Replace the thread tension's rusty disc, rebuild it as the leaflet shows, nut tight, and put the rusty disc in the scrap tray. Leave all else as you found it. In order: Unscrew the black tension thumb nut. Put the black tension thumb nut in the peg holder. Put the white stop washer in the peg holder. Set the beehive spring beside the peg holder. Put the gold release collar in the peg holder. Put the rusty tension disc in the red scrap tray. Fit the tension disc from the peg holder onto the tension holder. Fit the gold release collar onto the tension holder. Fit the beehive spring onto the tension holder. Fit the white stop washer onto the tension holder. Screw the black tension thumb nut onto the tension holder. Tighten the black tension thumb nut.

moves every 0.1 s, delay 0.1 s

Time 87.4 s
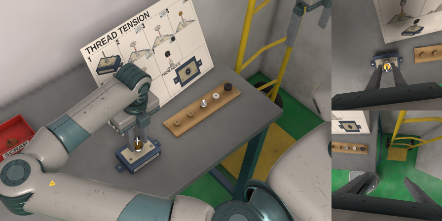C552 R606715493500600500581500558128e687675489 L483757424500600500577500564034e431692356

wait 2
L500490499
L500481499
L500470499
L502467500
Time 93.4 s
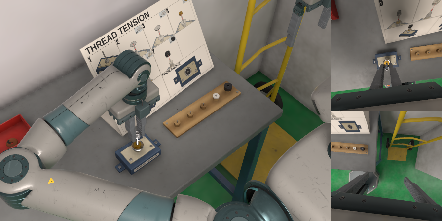C552 R606715493500600500581500559128e686675489 L483746423500600500577500564019e431687357

L500511499
L500515499
L500517499
L500517499
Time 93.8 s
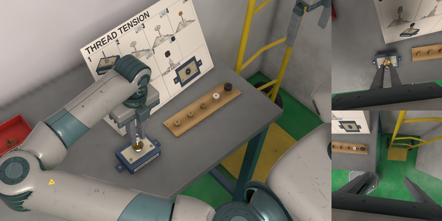C552 R606715493500600500581500559128e686675489 L483751424500600500577500564019e431689357

L500513499
L501510499500500500515
hold
hold
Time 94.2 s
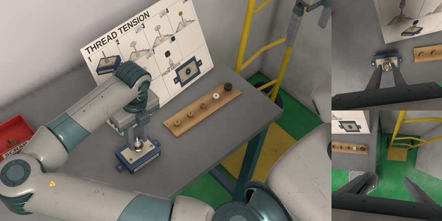C552 R606715493500600500581500559128e686675489 L483755424500600500577500564034e431692357

hold
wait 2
L500490499
L500480499
L500471499e501481502
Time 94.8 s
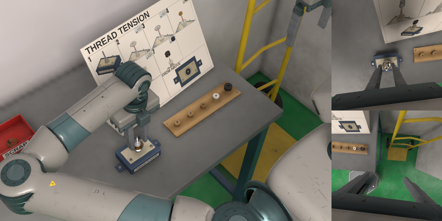C552 R606715493500600500581500559128e686675489 L483753424500600500577500564034e431691357

L503469501
L511475508
L522484518
L534495529
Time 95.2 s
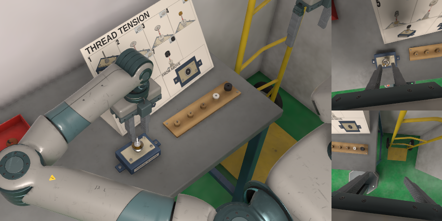C552 R606715493500600500581500558128e686675489 L485745425500600500577500564034e432686358

L543502537
L549507541
L552509543
L553510544
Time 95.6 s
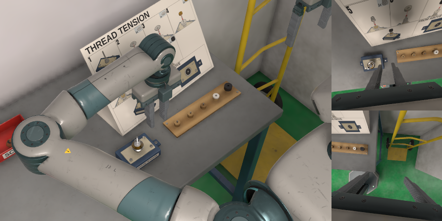C552 R606715493500600500581500558128e686675489 L501746440500600499577501564034e442686381

L552510544e539505557
L552510544e542502554
L551510544
L552510544
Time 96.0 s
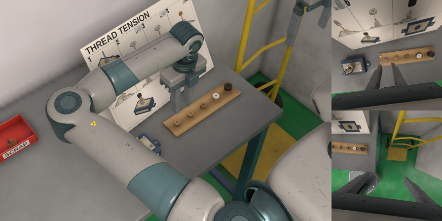C552 R606715493500600500581500559128e686675489 L517750453500600499577501564034e452687396

L552510544
L551511543
L548514541
L539519533
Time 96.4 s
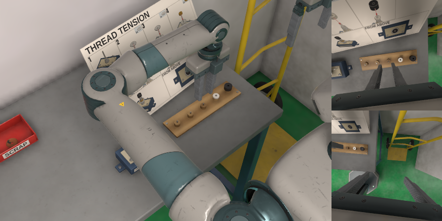C552 R607715493500600500581500558128e686675489 L535753469500600499577501564034e468689412

L529524524
L516526513
L507525506
L501521501
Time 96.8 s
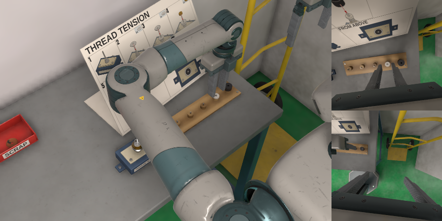C552 R607715493500600500581500559128e686675489 L544762477500600499577501564034e481694420

L500515499
hold
L500503499
hold
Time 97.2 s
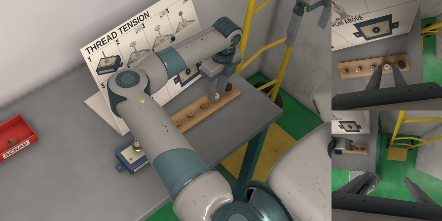C552 R606715493500600500581500559128e686675489 L544767477500600499577500564034e481698420

hold
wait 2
L500500498500500500466
hold
hold
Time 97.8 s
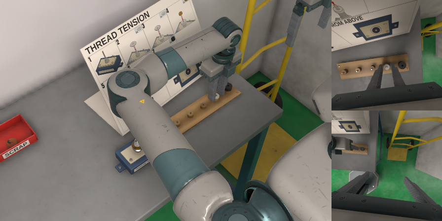C552 R607715493500600500581500558128e686675489 L544767477500600500577500564021e481698420

hold
L500498499
L500491499e500493500
L499483498e499487500
L495475495
L489473489
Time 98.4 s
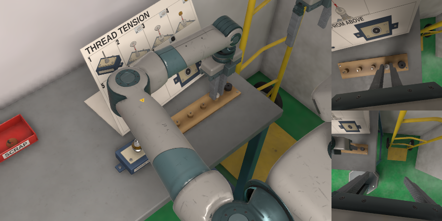C552 R606715493500600500581500559128e686675489 L544765477500600500577500564020e481696421

L476473479
L464476468
L454479459
L449482455
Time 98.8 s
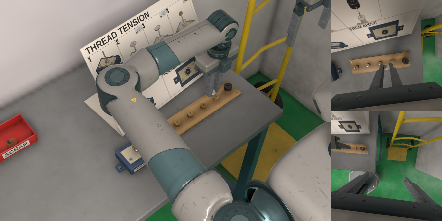C552 R607715493500600500581500559128e686675489 L538756472500600500577500564020e473691416

L448483453
L447484452e452491452
L447483452e455491450
L447483452e457489446
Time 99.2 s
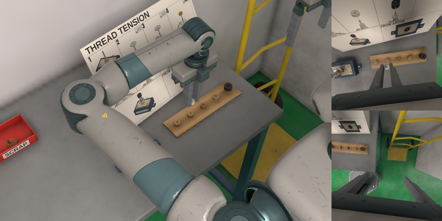C552 R606715493500600500581500559128e686675489 L521751457500600500577500564020e456688401

L447483452
L447484452
L447484452
L448486453
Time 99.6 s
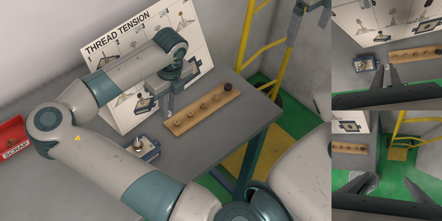C552 R606715493500600500581500559128e687675489 L503745441500600500577500564020e442685382

L453493458
L461500465
L474508477
L486511487
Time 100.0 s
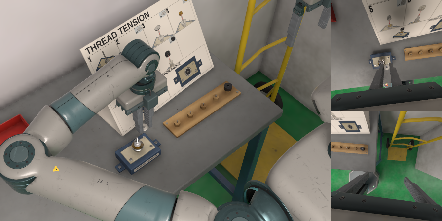C552 R606715493500600500581500559128e687675489 L487742427500600500577500564020e433685361

L495509494
L499505497
hold
hold
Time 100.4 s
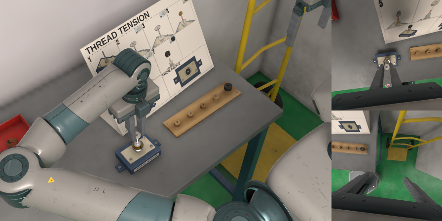C552 R606715493500600500581500558128e687675489 L483745424500600499577500564020e432687357

hold
L500502500
L500505500
L500507500
L500507499
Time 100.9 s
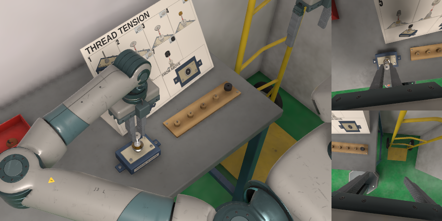C552 R606715493500600500581500559128e687675489 L483746424500600499577501564020e432687357

L500508499
L500510499
L500509499
L500507499501500500514
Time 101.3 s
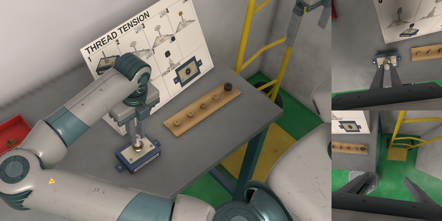C552 R606715493500600500581500559128e687675489 L483749424500600499577501564020e432689357

L500504499
hold
hold
hold
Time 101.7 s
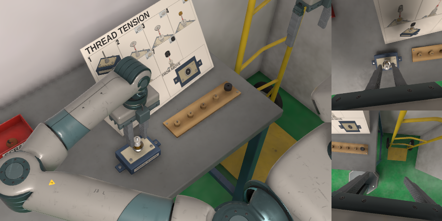C552 R606715493500600500581500559128e687675489 L483751424500600500577500564034e431690357

hold
L500491499
L501483499
L505478503
L512479508e506485517
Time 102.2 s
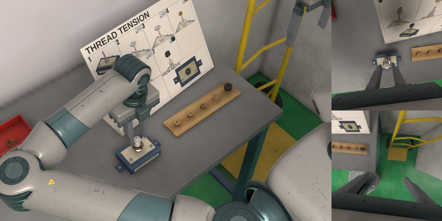C552 R606715493500600500581500559128e687675489 L483748424500600500577500564034e431689357

L523487518
L533494528
L542502536
L547505540500500500505
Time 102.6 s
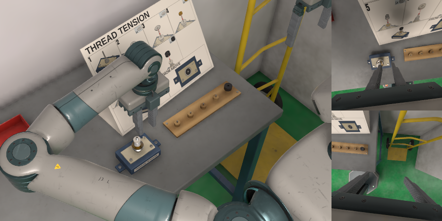C552 R606715493500600500581500558128e687675489 L491744431500600500577500564034e434685365

L550507541
L551508542
L551508542
L550508542e539504552
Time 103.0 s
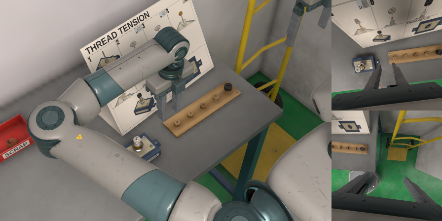C552 R607715493500600500581500558128e686675489 L510747447500600499577501564039e448687390

L550508541e542502549
L550508541e543502546
L550509541
L550507543
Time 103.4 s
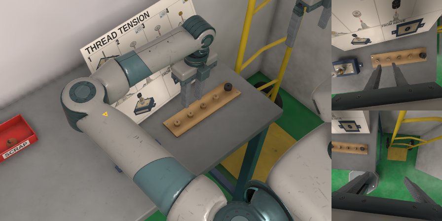C552 R607715493500600500581500558128e686675489 L525750460500600499577501564039e459687403

L550509542
L550509542
L549510541
L546512539
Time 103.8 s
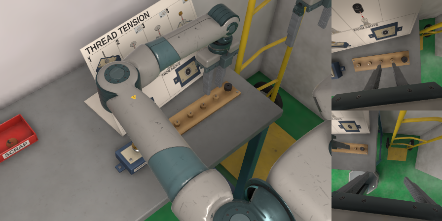C552 R607715493500600500581500558128e687674489 L544754476500600499577501564039e481689420

L537518531
L526522522e533513515
L514525512e519513508
L506523505
